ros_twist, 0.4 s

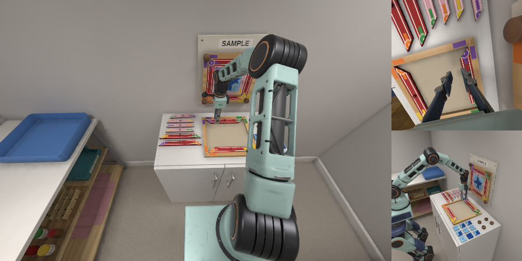R 607 -8 876, -1 -2 -100, 100 1 -1, 28. Base. Camera -3 133 1509, 63 -1 -77, -2 -100 0

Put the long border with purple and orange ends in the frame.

twist: {linear: {x: -0.125, y: 0.223, z: 0.008}, angular: {x: 0.02, y: -0.01, z: 0.00}}
gripper: {position: 0.028}
cmd_vel: {linear: {x: 0.000, y: 0.000}, angular: {z: 0.000}}
